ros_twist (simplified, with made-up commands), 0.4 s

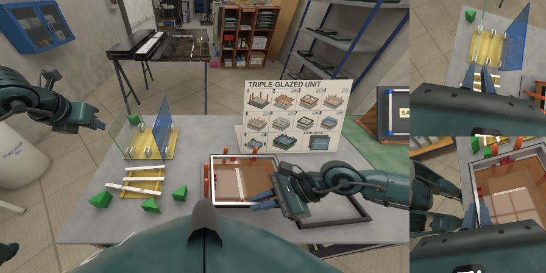R 273 -144 115, 0 70 -71, 100 0 0, 10. L 452 326 255, 55 -1 -84, -1 -100 1, 16. Base. Head 0 45. Camera 111 0 549, 71 0 -71, 0 -100 0

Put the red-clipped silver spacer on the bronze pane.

right_twist: {linear: {x: 0.001, y: 0.000, z: -0.004}, angular: {x: 0.00, y: 0.00, z: 0.00}}
right_gripper: {position: 0.007}
left_twist: {linear: {x: 0.000, y: 0.000, z: 0.000}, angular: {x: 0.00, y: 0.00, z: 0.00}}
left_gripper: {position: 0.016}
cmd_vel: {linear: {x: 0.000, y: 0.000}, angular: {z: 0.000}}
head: {pan: 0.00, tilt: 0.00}
